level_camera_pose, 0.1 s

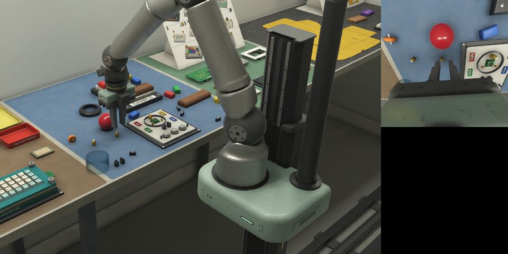R -205 833 1454, 0 100 0, 71 0 71, 21. Base. Camera 883, 2 50 87, 100 -3 0
R449708613500600500571500571021 B500500500

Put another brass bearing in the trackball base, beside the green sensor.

R447709612500600500571500571021
